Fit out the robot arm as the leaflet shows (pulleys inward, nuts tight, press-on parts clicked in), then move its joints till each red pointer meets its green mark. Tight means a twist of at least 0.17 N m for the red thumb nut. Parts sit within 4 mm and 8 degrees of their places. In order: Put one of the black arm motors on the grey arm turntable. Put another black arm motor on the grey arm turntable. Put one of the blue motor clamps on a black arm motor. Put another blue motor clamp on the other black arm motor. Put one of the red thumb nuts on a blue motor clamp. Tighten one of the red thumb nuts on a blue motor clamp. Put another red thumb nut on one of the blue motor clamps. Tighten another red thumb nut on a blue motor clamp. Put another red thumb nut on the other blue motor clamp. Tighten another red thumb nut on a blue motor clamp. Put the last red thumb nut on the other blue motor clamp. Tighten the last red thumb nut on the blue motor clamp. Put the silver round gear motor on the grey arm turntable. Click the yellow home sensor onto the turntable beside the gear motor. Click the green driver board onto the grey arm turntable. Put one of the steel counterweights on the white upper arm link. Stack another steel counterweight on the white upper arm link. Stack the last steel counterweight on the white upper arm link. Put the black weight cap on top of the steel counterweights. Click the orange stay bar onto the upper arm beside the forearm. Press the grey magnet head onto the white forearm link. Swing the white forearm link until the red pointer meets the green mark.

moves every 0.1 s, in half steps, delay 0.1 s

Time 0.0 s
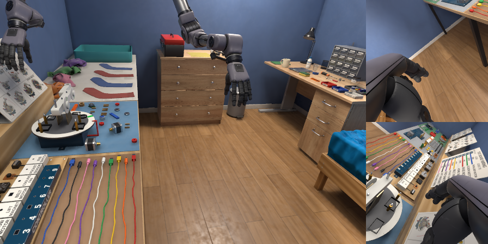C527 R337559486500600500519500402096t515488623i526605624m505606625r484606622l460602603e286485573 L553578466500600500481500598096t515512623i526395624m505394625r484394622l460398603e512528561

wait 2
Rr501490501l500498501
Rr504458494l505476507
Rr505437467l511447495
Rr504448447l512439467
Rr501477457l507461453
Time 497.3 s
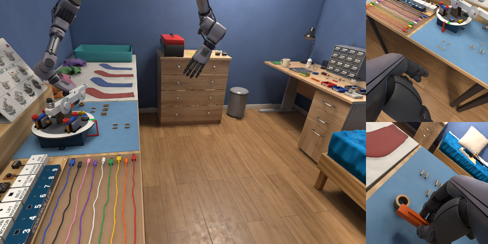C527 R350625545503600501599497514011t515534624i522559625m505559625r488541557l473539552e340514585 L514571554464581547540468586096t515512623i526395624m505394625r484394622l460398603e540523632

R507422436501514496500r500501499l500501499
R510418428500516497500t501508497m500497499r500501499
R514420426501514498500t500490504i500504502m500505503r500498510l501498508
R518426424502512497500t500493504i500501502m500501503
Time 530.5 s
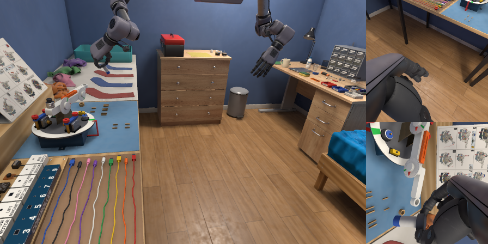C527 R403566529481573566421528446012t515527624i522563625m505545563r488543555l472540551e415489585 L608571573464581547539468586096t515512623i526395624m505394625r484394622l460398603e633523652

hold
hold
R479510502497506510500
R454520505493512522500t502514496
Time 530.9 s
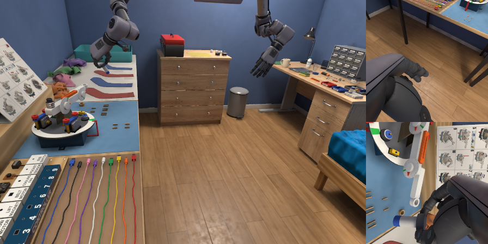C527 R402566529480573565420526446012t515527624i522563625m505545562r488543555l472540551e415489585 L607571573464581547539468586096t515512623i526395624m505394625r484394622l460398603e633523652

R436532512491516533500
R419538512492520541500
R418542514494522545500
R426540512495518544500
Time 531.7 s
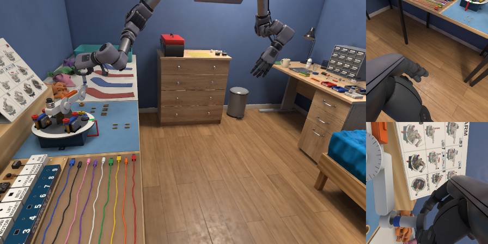C527 R376581533464565567407484466012t515528624i522563625m505545562r488543555l472540551e437519582 L608571573464581547539468586096t515512623i526395624m505394625r484394622l460398603e633523652

hold
hold
hold
R497504500498500503500
R497506500
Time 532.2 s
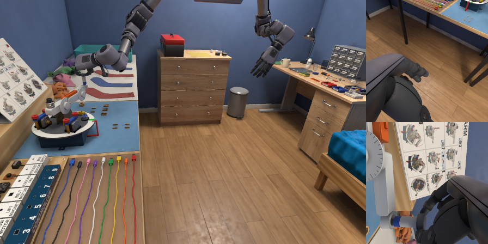C527 R376581533463565566408483466012t515528624i522563625m505545562r488543555l472540551e438520582 L608571573464581547539468586096t515512623i526395624m505394625r484394622l460398603e633523652

R500504500500500503500
R498502499
R500504500
R500506500
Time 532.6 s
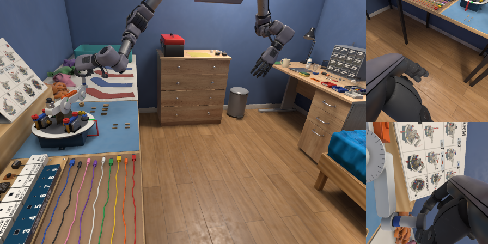C527 R376582533462565566408481466012t515528624i522563625m505545562r488543555l472540551e439521581 L608571573464581547539468586096t515512623i526395624m505394625r484394622l460398603e633523652

R500508500
R500510500
R500514500
R500516500
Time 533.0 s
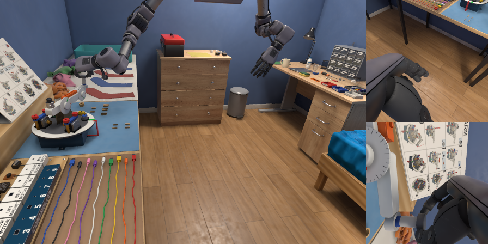C527 R376583533462565566408481466012t515528624i522563625m505545562r488543555l472540551e440522580 L608571573464581547539468586096t515512623i526395624m505394625r484394622l460398603e633523652

R500510500
hold
hold
hold
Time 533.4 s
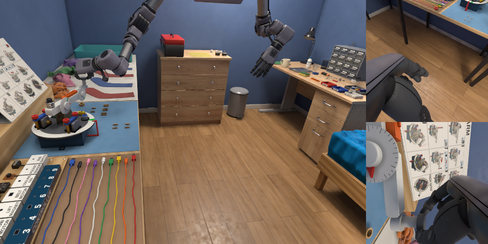C527 R376586533462565566408481466012t515527624i522563625m505545562r488543555l472540551e442523579 L608571573464581547539468586096t515512623i526395624m505394625r484394622l460398603e633523652

hold
R498500499
R497500500
hold
hold
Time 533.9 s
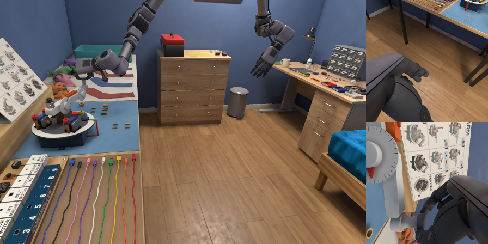C527 R375586533462565566408481466012t514528624i522563625m505545562r488543555l472540551e442523579 L608571573464581547539468586096t515512623i526395624m505394625r484394622l460398603e633523652

hold
R498490499
R500482500
R500486500
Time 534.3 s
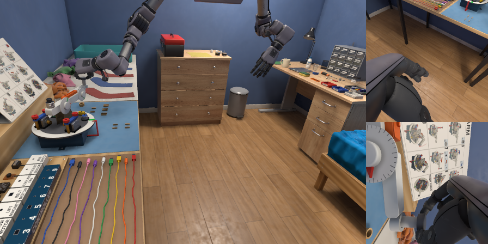C527 R375585533462565566408481466012t514528624i522563625m505545562r488543555l472540551e441523580 L608571573464581547539468586096t515512623i526395624m505394625r484394622l460398603e633523652

hold
hold
hold
R501494498504504505500
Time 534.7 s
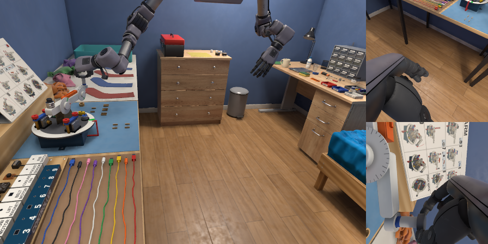C527 R375583533462565566408481466012t514528624i522563625m505545562r488543555l472540551e440522581 L608571573464581547539468586096t515512623i526395624m505394625r484394622l460398603e633523652

R504490498508506509500
hold
R501498498
R500502500
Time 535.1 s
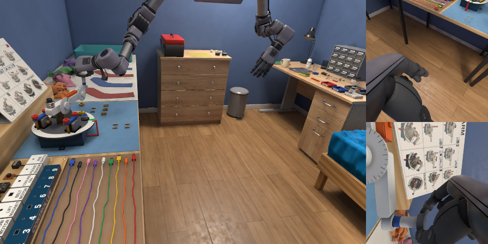C527 R376582532461561569408478468012t515528624i522563625m505545562r488543555l472540551e442523578 L608571573464581547539468586096t515512623i526395624m505394625r484394622l460398603e633523652

R500508500
R500510500
R500512500t505514497
R502518501
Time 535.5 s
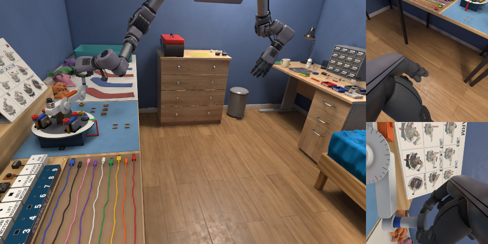C527 R376582532461561569408478468011t514528624i522563625m505545562r488543555l472540551e443524577 L608571573464581547539468586096t515512623i526395624m505394625r484394622l460398603e633523652

R502520504
R500514503
hold
hold
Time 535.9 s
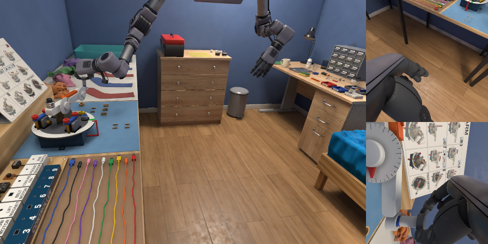C527 R376586533461561569408479468012t516527624i522563625m505545562r488543555l472540551e444525576 L608571573464581547539468586096t515512623i526395624m505394625r484394622l460398603e633523652

hold
R500490500
R500482500
R500486500
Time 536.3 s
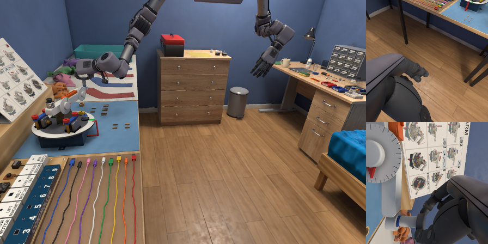C527 R376585532461561569408478468012t516527624i522563625m505545562r488543555l472540551e444524576 L608571573464581547539468586096t515512623i526395624m505394625r484394622l460398603e633523652

hold
hold
R500500500
Rt502514496
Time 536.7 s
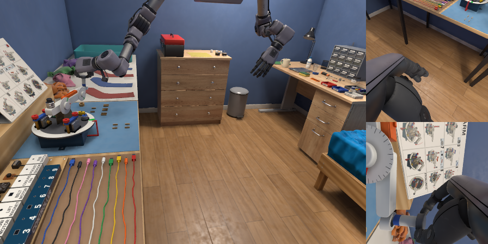C527 R376583532461561569408478468012t516527624i522563625m505545562r488543555l472540551e443524577 L608571573464581547539468586096t515512623i526395624m505394625r484394622l460398603e633523652

R498498503495504496500
R495496506490508493500
R494496508489510492500
R497498508490508493500
R499498504494506495500
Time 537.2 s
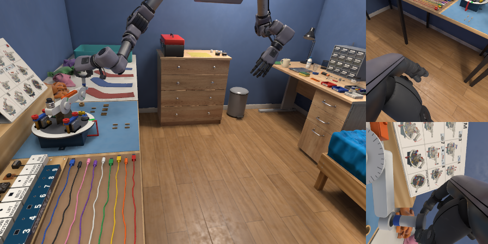C527 R375583534467566567406480473012t516527624i522563625m505545562r488543555l472540551e440522579 L608571573464581547539468586096t515512623i526395624m505394625r484394622l460398603e633523652

hold
hold
hold
R500504500498498499500
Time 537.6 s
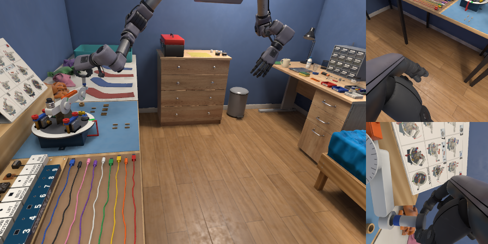C527 R375583534470569566405482476012t516527624i522563625m505545562r488543555l472540551e438520579 L608571573464581547539468586096t515512623i526395624m505394625r484394622l460398603e633523652

R502508501
R502506501497500500500
hold
R498504499t501514496
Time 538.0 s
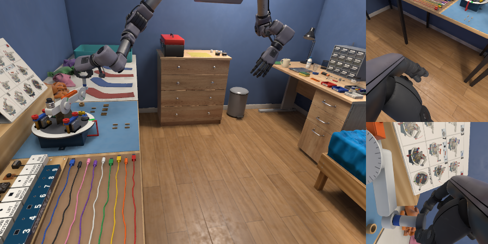C527 R376584534470570565405482476012t516527624i522563625m505545562r488543555l472540551e438521580 L608571573464581547539468586096t515512623i526395624m505394625r484394622l460398603e633523652

R498508499
R501508498
R500508500
R500512500
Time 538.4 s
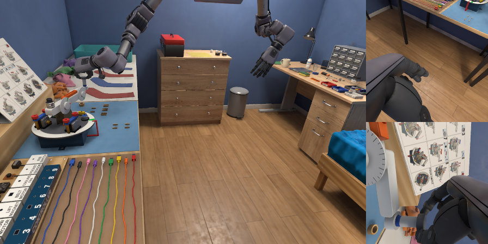C527 R376585534470570565405481476012t515527624i522563625m505545562r488543555l472540551e439521579 L608571573464581547539468586096t515512623i526395624m505394625r484394622l460398603e633523652

R501516498
R501512498
hold
hold
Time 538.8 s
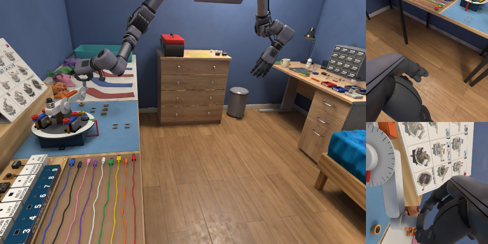C527 R376588534470570565405481476012t515528624i522563625m505545562r488543555l472540551e441523577 L608571573464581547539468586096t515512623i526395624m505394625r484394622l460398603e633523652

hold
Rt501507498i499493498
Rt500499500i500499500
Ri500501500
hold
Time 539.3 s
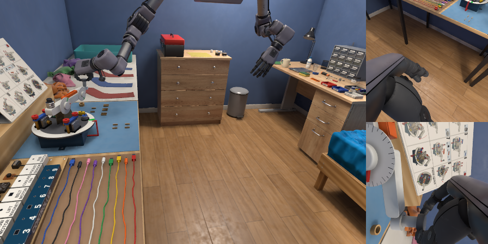C527 R376588534470570565405481476014t515526624i522564626m505545562r488543555l472540551e441523577 L608571573464581547539468586096t515512623i526395624m505394625r484394622l460398603e633523652

Rt500500499i500501500
Rt500499500i500501500
Rt500495500i500505500m500500501r500500501
Rt501494501i501507500m500499505r500498505l500499504
Rt500496500m500499506r500499505l501497505
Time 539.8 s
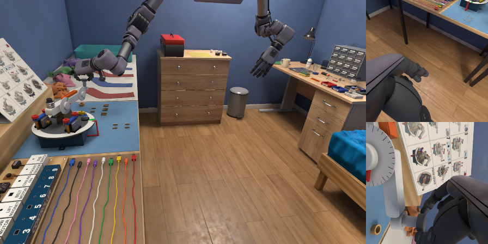C527 R376588534470570565405482476018t515523624i522568626m505545563r488542556l472540551e441523578 L608571573464581547539468586096t515512623i526395624m505394625r484394622l460398603e633523652

Rt500499500i500503500m500500506r500499505l501498506
Rm500500506r500499506l500499505
Rm500500505
R500494500m500499504l500500502
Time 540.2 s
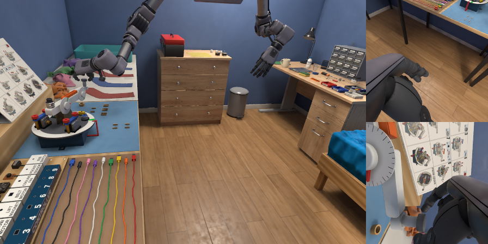C527 R376588534470570565405482476023t515521624i523572626m505544570r489541562l473537557e441523578 L608571573464581547539468586096t515512623i526395624m505394625r484394622l460398603e633523652

R499482502l500500501
R498474503r500500501
R500476503
R502482501
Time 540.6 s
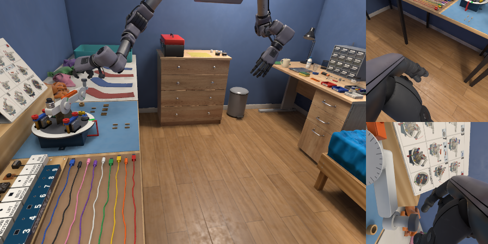C527 R375584534470570565405481476022t515521624i523572626m505543574r489540566l473538559e439521580 L608571573464581547539468586096t515512623i526395624m505394625r484394622l460398603e633523652

hold
R500498500
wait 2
Rt500499500i500501500m500500501
Rt500492502i501510502m500501512
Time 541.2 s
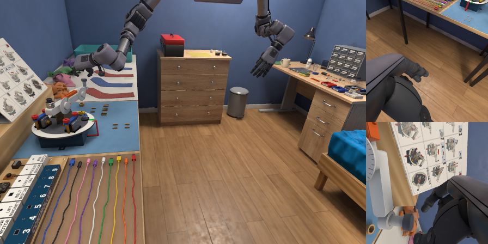C527 R376582534470570565405482476022t515521624i523572626m505543574r489540566l473538559e437519581 L608571573464581547539468586096t515512623i526395624m505394625r484394622l460398603e633523652

Rt500481502i502518502m500513534
Rt500473499i503527499m500544547
Rt500475497i502523497m500558537
Rm500549517
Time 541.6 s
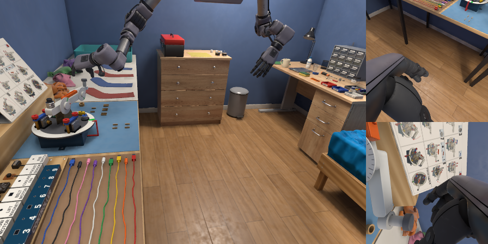C527 R376582534470570565405482476068t515499625i525596627m505568618r489540566l473538559e437519581 L608571573464581547539468586096t515512623i526395624m505394625r484394622l460398603e633523652

Rm500525502
Rm500509499
Ri500501500
R510502497508492499500t500506502i500497501m500496500
